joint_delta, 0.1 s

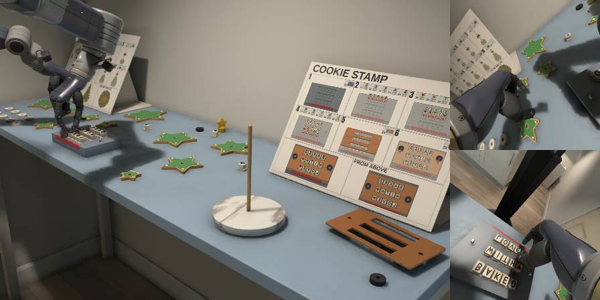R joints -23 65 -82 36 100 -96 -126, 355 119 68, -2 1 -100, -100 -4 2, 11, tips 16 29 124, 15 65 125, 7 45 63, -10 42 57, -22 41 52. L joints 89 59 -115 109 25 -51 46, 435 298 87, 2 0 -100, -100 -5 -2, 32, tips 14 -15 125, 15 -80 125, 6 -44 74, -10 -40 66, -22 -39 60. Torso joints 699. Base. Camera -246 -1144 473, 65 67 -34, 72 -70 0

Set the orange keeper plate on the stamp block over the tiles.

R514516487530519493521501t499499500i500500500m500498506r500498506l501499503 L500501501500501499500501t500500500i500501501m500500500r500500500l500500500 B500500500
